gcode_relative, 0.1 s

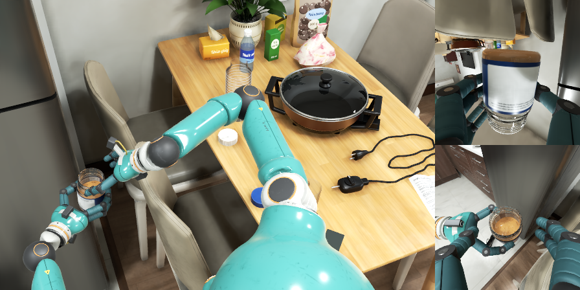R 553 -196 1044, 79 6 -61, 8 -100 0, 98, tips 0 -59 146, 12 56 147, -12 56 147. L 588 -192 979, 5 -100 -6, 99 4 13, 69, tips 0 46 145, 12 -40 146, -12 -40 146. Camera -60 474 1955, 29 -67 -68, -92 -39 0

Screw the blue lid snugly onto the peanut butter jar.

T1 G91 G1 X-17.6 Y-13.9 Z15.8 A-1.1 B1.9 C1.0 S99.7
T2 G91 G1 X0.0 Y0.0 Z0.0 A0.0 B0.0 C0.0 S53.9
